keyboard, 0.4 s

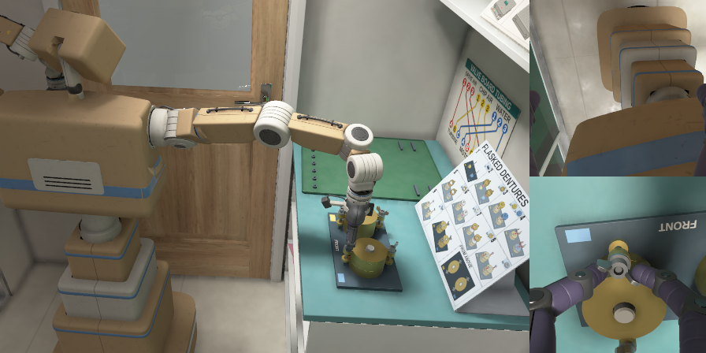R 254 798 857, 0 100 1, 17 -1 99, 19, tips 0 -17 146, 0 19 147. L -607 723 1277, 0 100 0, 100 0 -7, 126, tips 0 75 146, 0 -74 147. Base. Camera 895, 2 57 82, 100 -4 0

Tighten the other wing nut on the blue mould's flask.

R> d2 r26 w4 q5 x17 thumb 0 -4 1 index 0 4 2
